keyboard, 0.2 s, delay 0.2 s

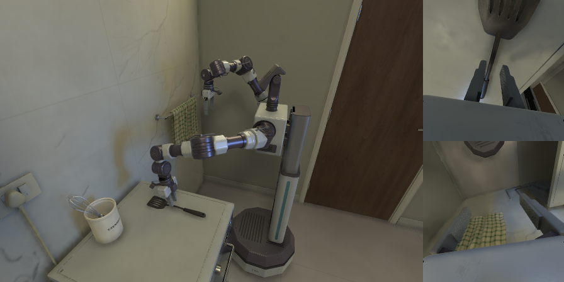R -20 446 1243, 0 100 0, -33 0 -94, 104. L -210 795 767, 17 98 -6, 34 1 94, 29. Camera 1683, 0 48 88, 100 1 0

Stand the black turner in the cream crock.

L> f6
